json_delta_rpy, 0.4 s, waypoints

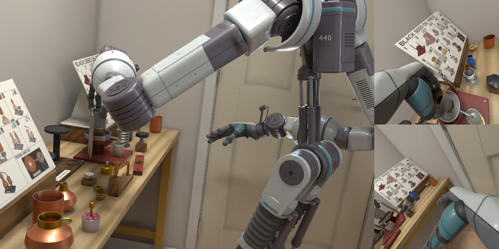R 390 -166 68, 37 83 -42, 87 -46 -16, 119, tips 21 -14 152, 30 130 154, 6 130 154. L 678 237 173, 0 0 -100, -97 26 0, 50, tips 22 -20 153, 34 -88 155, 9 -92 154. Base. Camera -663 1419 634, 59 -76 -26, -77 -63 11

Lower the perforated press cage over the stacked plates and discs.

{"right": {"position": {"x": -0.1, "y": 0.0, "z": 0.1}, "thumb": {"thumb_x": -0.1, "thumb_y": 0.1, "thumb_z": 0.0}, "index": {"index_x": 0.0, "index_y": -0.1, "index_z": 0.0}, "middle": {"middle_x": -0.1, "middle_y": -0.1, "middle_z": 0.0}}, "left": {"position": {"x": 0.0, "y": 0.1, "z": -32.9}, "rotation": {"roll": 0.0, "pitch": -0.1, "yaw": 0.0}, "grip": 0.29, "thumb": {"thumb_x": 0.9, "thumb_y": -15.1, "thumb_z": -2.1}, "index": {"index_x": -0.9, "index_y": 7.3, "index_z": -1.3}, "middle": {"middle_x": -0.1, "middle_y": 7.5, "middle_z": -2.2}}, "base": {"forward": -0.1, "left": -0.1, "turn_left": 0.0}}
